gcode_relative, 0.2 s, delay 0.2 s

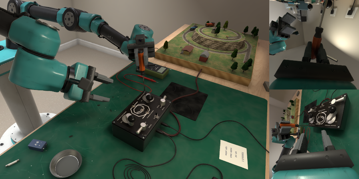R 927 -160 149, 56 66 -50, 25 -71 -66, 44. L 960 -4 193, 47 -88 -4, 88 45 16, 17. Camera 1196 -489 465, -37 71 -60, 87 49 4

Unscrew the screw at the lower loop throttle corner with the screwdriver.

T1 G91 G1 X0.0 Y-0.3 Z0.0
T2 G91 G1 X1.3 Y1.3 Z0.3 A-1.8 B0.7 C7.1 S0.0
